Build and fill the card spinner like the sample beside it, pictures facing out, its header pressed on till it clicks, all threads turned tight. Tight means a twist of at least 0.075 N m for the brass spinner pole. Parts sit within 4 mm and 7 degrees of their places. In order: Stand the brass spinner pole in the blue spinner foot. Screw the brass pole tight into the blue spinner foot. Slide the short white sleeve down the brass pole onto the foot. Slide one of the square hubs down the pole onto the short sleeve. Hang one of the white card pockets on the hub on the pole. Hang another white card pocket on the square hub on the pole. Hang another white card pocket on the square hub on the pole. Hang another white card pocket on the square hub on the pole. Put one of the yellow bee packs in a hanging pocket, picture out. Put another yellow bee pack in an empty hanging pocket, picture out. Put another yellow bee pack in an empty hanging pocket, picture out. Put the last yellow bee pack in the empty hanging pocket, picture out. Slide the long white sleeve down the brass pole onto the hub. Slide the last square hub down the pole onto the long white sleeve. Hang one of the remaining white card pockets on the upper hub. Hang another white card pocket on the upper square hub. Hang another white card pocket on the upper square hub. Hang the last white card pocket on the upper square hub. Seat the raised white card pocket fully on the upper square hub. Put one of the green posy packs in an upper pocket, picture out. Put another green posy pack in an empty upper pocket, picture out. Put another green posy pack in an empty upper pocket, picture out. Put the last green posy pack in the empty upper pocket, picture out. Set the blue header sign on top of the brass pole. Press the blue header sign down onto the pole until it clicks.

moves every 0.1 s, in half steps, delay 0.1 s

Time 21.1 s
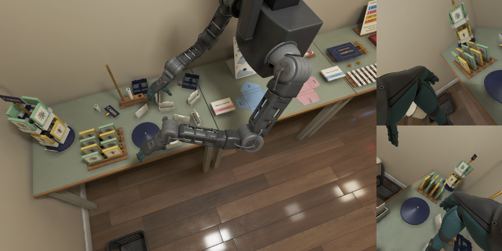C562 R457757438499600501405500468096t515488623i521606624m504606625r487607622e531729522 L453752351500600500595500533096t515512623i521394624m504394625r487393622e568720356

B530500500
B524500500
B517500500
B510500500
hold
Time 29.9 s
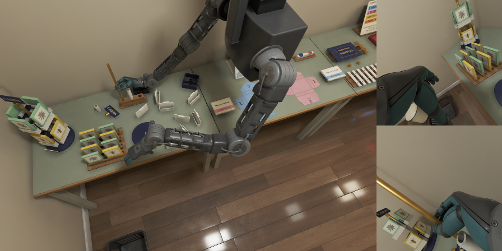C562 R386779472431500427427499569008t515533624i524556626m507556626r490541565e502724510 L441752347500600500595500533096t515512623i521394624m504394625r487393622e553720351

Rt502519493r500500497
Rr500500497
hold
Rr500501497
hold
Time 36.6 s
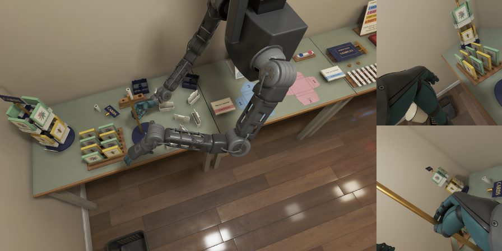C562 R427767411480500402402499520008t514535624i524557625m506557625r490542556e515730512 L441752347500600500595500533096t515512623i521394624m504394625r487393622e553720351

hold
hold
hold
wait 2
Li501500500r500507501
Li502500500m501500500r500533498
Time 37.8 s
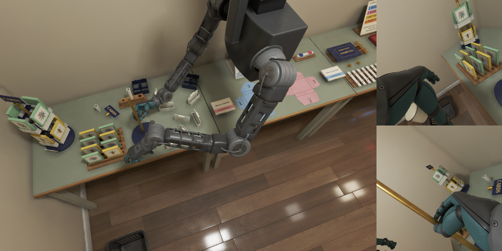C562 R428768410480500402402499520008t515535624i523557625m506557625r490543555e515730511 L441752347500600500594500533096t515512623i524395624m506394625r490460578e553720351

Lr500500496
R500502500499500498500 L500492506t500490501i500514501m500511500
R503504503 L501478520499500496500t500488501i500515501m500512500
R506506507501500498500 L501454543502498491500t500486501i500512500m500512500r500500499
R506506509501500498500 L501430566503490487500t500488500i500511500m500512500
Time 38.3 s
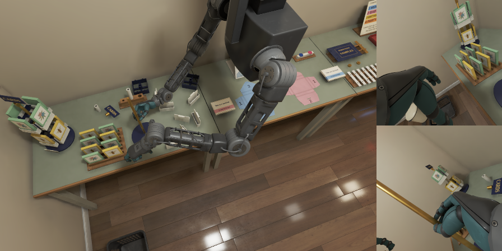C562 R428769411480500402402500520008t515535624i523557625m506557625r490543555e515730511 L441750348501600500594499533084t515504624i524407626m506403625r490460567e553720351

R504504507 L502414582504482484500t500488500i500512500m500512500
L501406589506478484500t500488500i500512500m500512500
L500404593506478484500t500489500i500511500m500512500e425460520
R499498498 L497406594507478486500t500490500i500505500m500510500e420438497
L491410596507476486500t500498500i500504500m500505500e416422488
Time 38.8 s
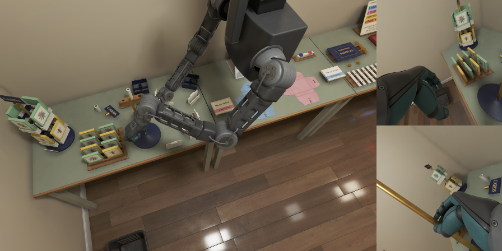C562 R429770412480501402402501520008t515535624i523557625m506557625r490543555e517730512 L441730369512599505588486545047t515485624i524424626m506421625r490460566e538715358

L485418599507474488500t500498500i500501500m501503500e413414499
L478426603508472490500t500498499i500503499m500502499e414406511
L470436602508470492500t501484497i499508498m500508498r500500498e418402526
L462452595509470494500t500496500i500502500m500502500r500500499e429408538
L460472581507474496500t500502501i500497501m500498501e445424542
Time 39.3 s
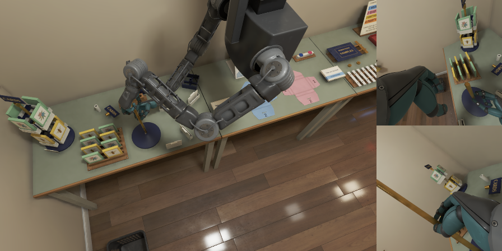C562 R429770412480501402402501520008t515535624i523557625m506557625r490543555e517730512 L437709395519597515573475563031t515477624i524431625m506430624r490460566e517693359

L467490561504480499500r500500501e464444535
L477504537502490501500e481468520
L486508518e491484506
L493508506e497490497
Le499494496
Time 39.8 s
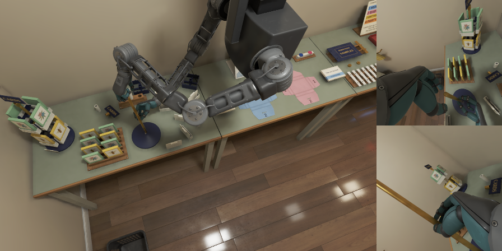C562 R429770412480501402402501520008t515535624i523557625m506557625r490543555e517730512 L429707409518596521563472572035t515478624i524428626m506428625r490460566e508680366

L498500501500498500500
hold
hold
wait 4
Rt502519493
hold
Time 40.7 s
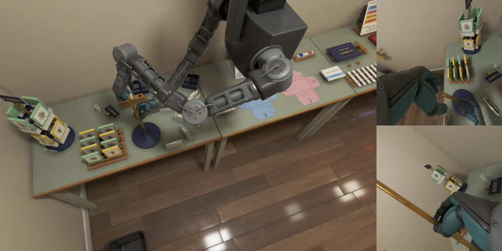C562 R429770412480501402402501520008t515535624i523557625m506557625r490543555e516730512 L429707409518596521563472573035t515478625i524428626m506428625r490460566e508680366

hold
L495514497501500502500e501494489
L492528494e502490483
R499498498 L492542492e504492482
L495548495e503498487
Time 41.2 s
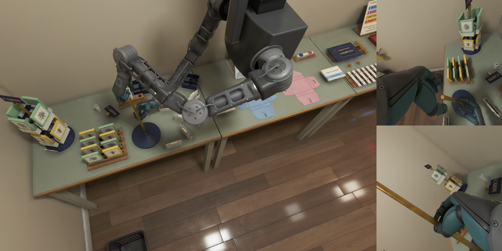C562 R429770412480501402402501520008t514535624i523557625m506557625r490543555e516730512 L428710408517596521563473573035t515478625i524428626m506428625r490460566e508678364

L498540499e504502491
L498528499
L498512501
hold
L500500500
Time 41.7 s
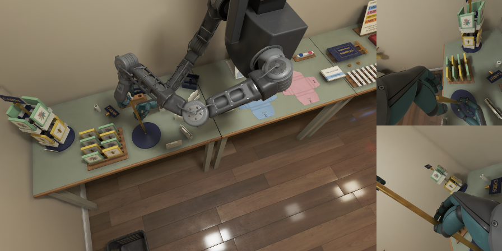C562 R429769412480501402402501520008t514535624i523557625m506557625r490543555e517730512 L427718408517596521563473573035t515478625i524428626m506428625r490460566e508679363

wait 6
Lt500494500i500505500m500505500
hold
Lt500494500i500506500m500505500
Lt500495500i500506500m500505500
Lt500496500i500506500m500505500
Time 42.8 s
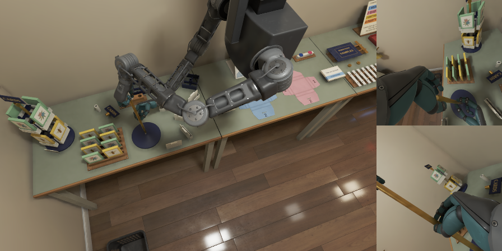C562 R429769412480501402402501520008t514535624i523557625m506557625r490543555e516730512 L427718408517596521563473573025t515473625i524433626m506433625r490460566e508679363

Lt500496500i500506500m500505500
Lt500495500i500506500m500505500
Lt500495500i500506500m500505500
Lt500495500i500506500m500505500
Lt499500500i500506500m500501500
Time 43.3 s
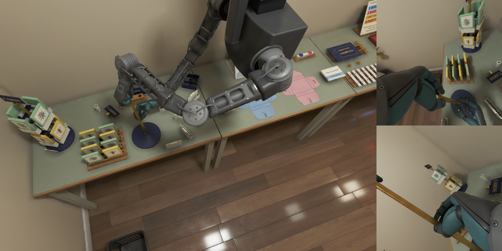C562 R429769412480501402402501520008t514535624i523557625m506557625r490543555e517730512 L427718408517596521563473573010t515466625i524442626m506440626r490460566e508679363

Lt500495498i500502499m500503498
Lt501487496i499505498m500506497r500500498
Lt502479492i498507496m500510495r500500497
Lt502479492i498507497m499512495r500500497
Lm499513494r500500497
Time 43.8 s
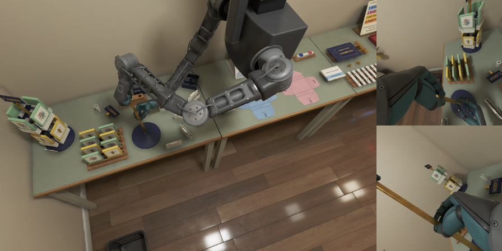C562 R429769412480501402402501520008t514535624i523557625m506557625r490543555e516730512 L427718408517596521563473573003t516464624i523450624m507440626r490460564e508679363

Lt500487495i500501499m499511495r500500497
Lr500500497
Lr500499497
Li499501500r500499497
hold
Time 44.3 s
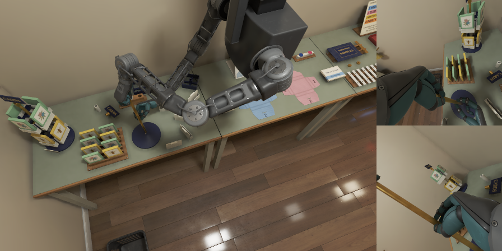C562 R429769412480501402402501520008t514535624i523557625m506557625r490543555e516730512 L427718408517596521563473573002t516463624i523451623m506440626r490460559e508679363

Lr500499498
hold
Rt504518494i498490496
Lr500499499
hold
R500500500 L501500502501500502500
R501502502497500503500 L504500507499500502500
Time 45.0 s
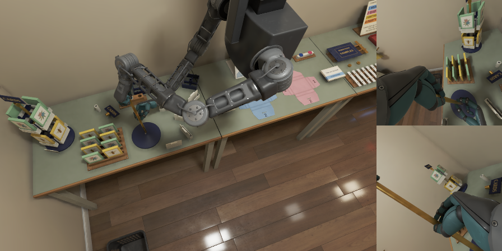C562 R429769412480501402402501520008t514534624i523557625m506557625r490543555e516730512 L427718408517596521563473573003t516463624i522450624m506440626r490457556e508679363

R501504504 L509502510497500503500t499487496i500501500
R501504504497500503500 L509502512497502503500
R501504502497500503500 L506502509
L503502503499500502500
L501500502
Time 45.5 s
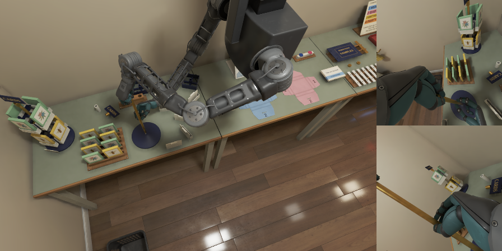C562 R429770412481498402402499519008t514534624i523557625m506557625r490543555e515730512 L429719410515597519564476573003t516463624i523450624m506440626r490457556e509680363

hold
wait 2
L500500500
R500502500 L502502499
hold
R500504500 L500502500
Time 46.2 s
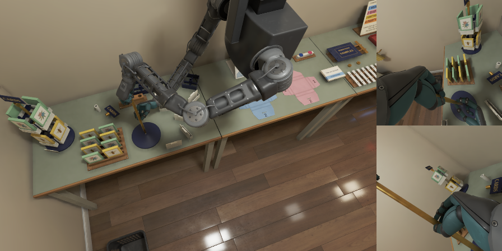C562 R429770412481498402402499519008t514534624i523557625m506557625r490543555e515730512 L429719410514597519564477573003t516463624i523450624m506440626r490457556e509680363

L500504500
R500506500 L500506500
R500508500 L500506500t498487496m500512495
R499508498t503519494 L500508500
R500508500 L500508500
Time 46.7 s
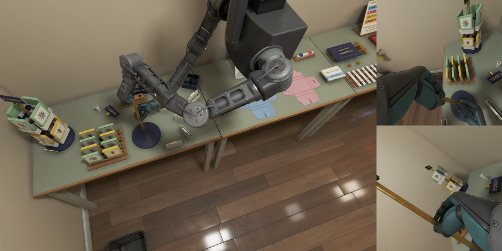C562 R429772412481498402402499519008t514534624i523557625m506557625r490543555e515730511 L429720410514597519564477573003t515463624i523450624m506440626r490457556e509681362

R500508500 L500510500
R498508501 L500508500
R498510499 L500508500
R499508498 L500508500t499485494m499513494
R500498500 L500500500t500481492i500502499m499515493
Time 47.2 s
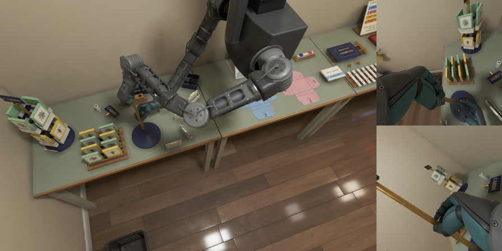C562 R429774412481497402402498519007t515534625i523557625m506557625r490543555e514729510 L429722410514597519564477573003t515463625i523451624m506440626r490457556e510682363

Rt501519493i499491497
Li500501499
Rt501515495i500493498m500493497r500500501 Lt500482493
Rt500509497i500496499m500496498
Rt500506498i500498499m500498499r500499503
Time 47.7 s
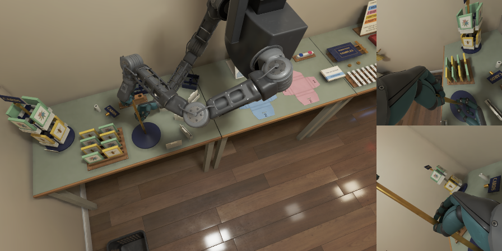C562 R429773413481498402402499519007t515535624i524557625m506557625r490543556e514730510 L429722410514597518564477573002t515463624i523452623m505440626r490457556e509682363

R499500496t500504499r500499501
R499500496t500501500i500499500m500499500r500500499
Rt500499500i500502500m500502500r500501498
Rt500498500i500504500m500504500
Rt500494499i500509500m500508500r500500501
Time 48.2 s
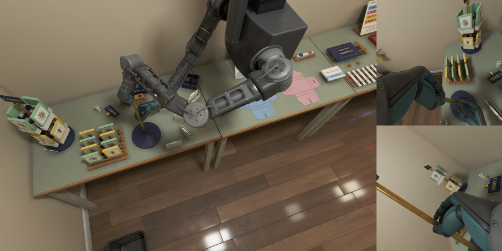C562 R429773413481498402402499519011t515532625i524558625m506558625r490543556e514729510 L429722410514597518564477573002t515463624i523451623m505440626r490457556e509682363

Rt500489499i500512500m500511500r500499505 Li500499501
Rt500492499r500497507
Rt500496500r500498507
Rr500499505 Li500501499
hold
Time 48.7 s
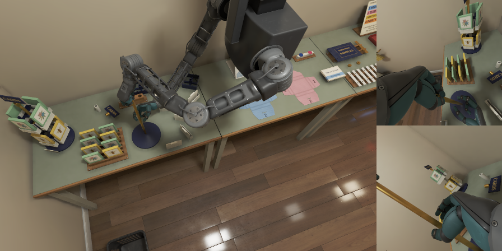C562 R429773412481498402402499519033t514522624i524570625m506570625r490540564e514729510 L429722410514597518564477573002t515463624i523450624m505440626r490457556e510682363

Rt501501500 L499500498
Rr500500501 L499500498503500497500
hold
L499500498505500495500t499481492m500516492
hold
L499500498503500495500
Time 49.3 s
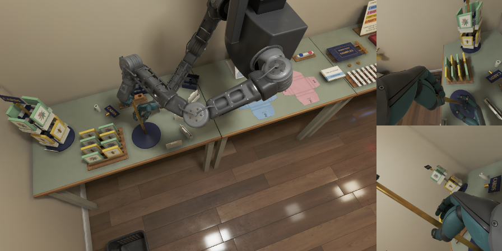C562 R429773412481498402402499519032t515523624i524571625m506570625r490540566e514730510 L429722410515597520564475573002t515463624i523451623m505440626r490457556e509682363

L499500498503510497500t499485494i500497501m500514493
L500500500501536498500t498492497i501495502m500511495
L500500500502566499500t498491497
L499500502500594500500t497488496i499503499
L501500502500612500500t497486495i498506498m500511495
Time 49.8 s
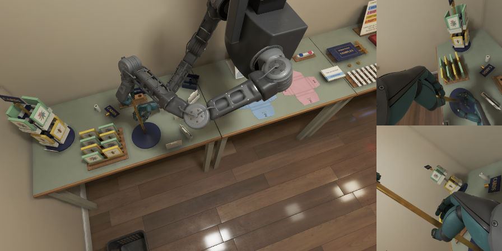C562 R429773412481498402402499519032t515523624i524571625m506570625r490540566e514730510 L429722410522596517578472556005t516464624i524447625m505441625r490457556e510681361

L501500502500620500500t497483494i498506498m500512495e508488469
L502500499500622500500t498481493i499504498m500513494
L501500498500622500500t498479492i499504498m500514493
L501500496500620500500
L499500496500620500500t497479492
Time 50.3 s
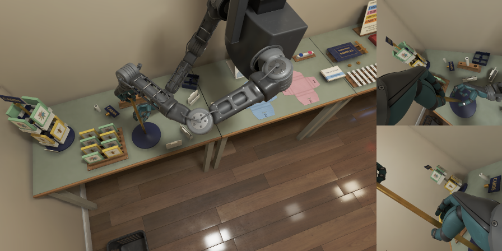C562 R429773412481498402402499519032t515523624i524571625m506570625r490540566e514729510 L430722410526596490588472462003t517464624i522451624m506441625r490457556e512680355

L498500494500622500500
L498500494500622500500
L498500494500620500500
L499500496498620501500
L499502496498622501500e470458566
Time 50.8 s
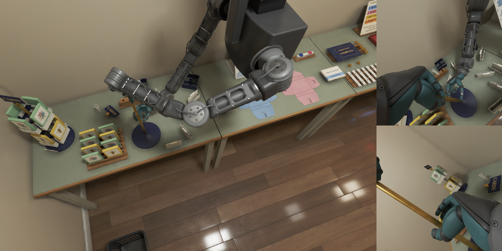C562 R429774412481498402402499519032t515523624i524571625m506570625r490540566e514729509 L430722409503596473512473404003t517464624i522450624m506441625r490457556e508676362

L501504496498622499500t496480492e470438566
L498502494498622499500e473426569
L496502493498620501500
L495502495499614502500
L495502497498600501500e497484549
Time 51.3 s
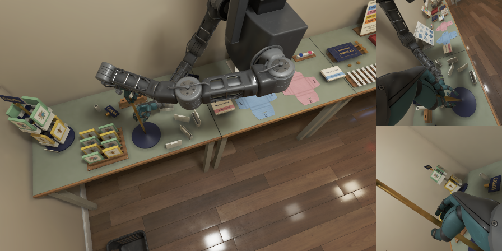C562 R429773412481498402402499519032t515523624i524571625m506570625r490540566e514730509 L429722409477596484423472443003t516463624i522450624m506440625r490457556e501663377

Re498498501 L496502499498576501500
L494502502499540502500
L494502502499514502500
L495502504
hold
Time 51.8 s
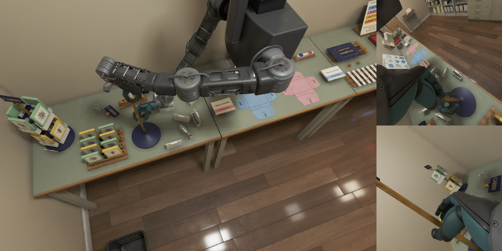C562 R429773412481498402402499519032t515523624i524571625m506570625r490540566e513729510 L429722409472596498404472491003t515463624i522450624m507439625r490457556e501661383

hold
L498500501500500500500
hold
hold
hold
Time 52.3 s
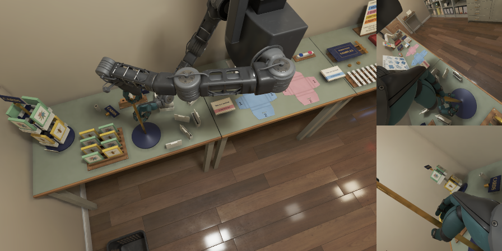C562 R429773412481498402402499519032t515523624i524571625m506570625r490540566e513729510 L430722408474596498404473492003t515462624i522450624m507439626r490457556e501661384

Lt498483493m499515493
Lt499492497i500502499m499507497
Lt500501500i500499500m500500501
Lt500503500i500497500m500498500
Lt500505500i500495500m500496500
Lt500508500i501488501m500493499r500501503
Li501486501m500494499r500502506
Li501486501r500503507
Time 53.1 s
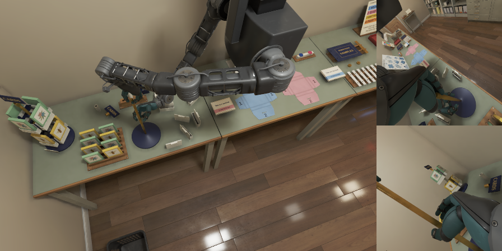C562 R429773412481498402402499519032t515523624i524571625m506570625r490540566e513729510 L429722408473596498404472492017t515469624i523441624m506432625r490458558e501661384

Li500493501m500503500r500501506
L501500504499482502500i500500501r500500504
L501502510499454502500m500504500
L499502511501422502500
L495502505500398500500t500501500r500500501
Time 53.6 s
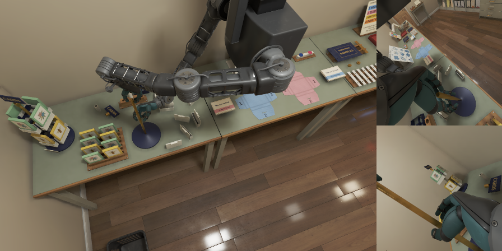C562 R429773412481498402402499519032t515523624i524571625m506570625r490540566e513729510 L429722410473596491408471473023t515472624i524434626m506434625r490460565e501661383

L494500502500386500500e510508444
L494500502500380500500
L496500499502380501500
L495500497502380501500e521504416
L497500497502380499500
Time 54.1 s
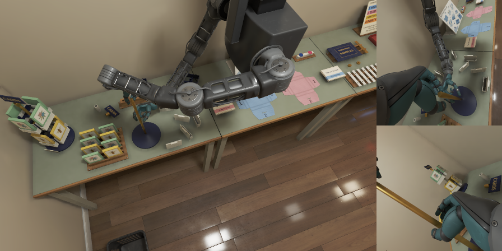C562 R429773412481498402402499519032t515523624i524571625m506570625r490540566e513729510 L428722410492596473475472408023t515472624i524434626m506434625r490460566e503664369

L495500497502382499500
L497502497502386499500
L499500496500388500500e517482454
L499498496500390500500
L499500496500390500500
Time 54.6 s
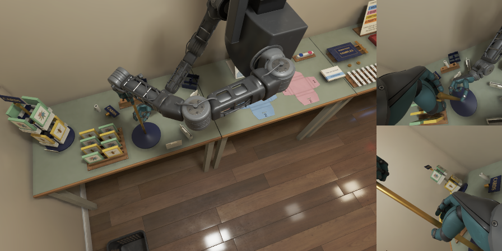C562 R429773412481498402402499519032t515523624i524571625m506570625r490540566e513729510 L429722409519596479565472429023t515472624i524434626m506434625r490460566e508662353

L501500496502390499500
L501500498502388499500e501500498
L501500496500386500500
L502502499500382500500
L503500497501382502500
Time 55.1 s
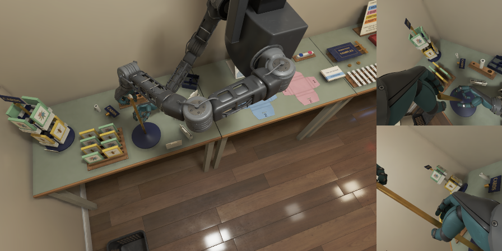C562 R429773412481498402402499519032t515523624i524571625m506570625r490540566e513729509 L429722409528596505595472514023t515472624i524434626m506434625r490460566e509660351

L504500499501396502500e487496528
L504500499500416500500
L502500499500450500500
L500500500500480500500
L500500500
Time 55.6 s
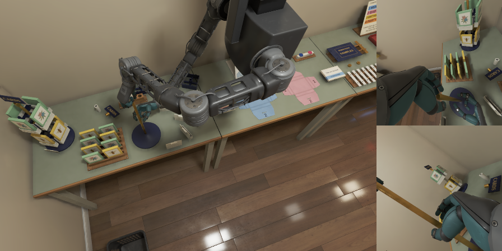C562 R429773412481498402402499519032t515523624i524571625m506570625r490540566e513729510 L430722409517596522563472572023t515472624i524434626m506434625r490460566e507660357

hold
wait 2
Lt500496500i500506500m500505500
hold
Li500506499m500505500
Lt500497500i500506499m500505500
